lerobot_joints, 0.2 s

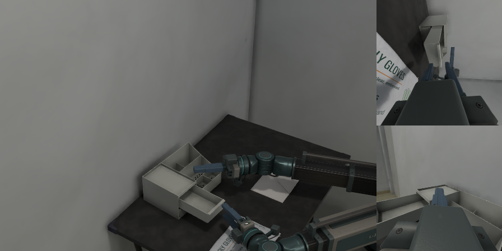R joints -63 156 161 97 -27 -96, 382 706 136, 1 100 5, 100 -1 0, 0. L joints 100 10 12 82 -84 4, 207 650 92, 95 27 -13, 11 9 99, 30. Torso joints 415. Camera -949 1006 1244, 81 -16 -56, -20 -98 -1
{"right_j1.pos": -62.6, "right_j2.pos": 156.0, "right_j3.pos": 161.4, "right_j4.pos": 96.9, "right_j5.pos": -27.1, "right_j6.pos": -96.3, "right_grip.pos": 0, "left_j1.pos": 99.6, "left_j2.pos": 9.6, "left_j3.pos": 12.0, "left_j4.pos": 82.4, "left_j5.pos": -84.1, "left_j6.pos": 3.9, "left_grip.pos": 38, "t1.pos": 415.1}

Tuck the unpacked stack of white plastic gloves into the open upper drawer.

{"right_j1.pos": -62.6, "right_j2.pos": 155.9, "right_j3.pos": 161.4, "right_j4.pos": 96.8, "right_j5.pos": -27.1, "right_j6.pos": -96.3, "right_grip.pos": 0, "left_j1.pos": 99.7, "left_j2.pos": 9.7, "left_j3.pos": 12.1, "left_j4.pos": 82.4, "left_j5.pos": -84.2, "left_j6.pos": 3.9, "left_grip.pos": 38, "t1.pos": 428.8}
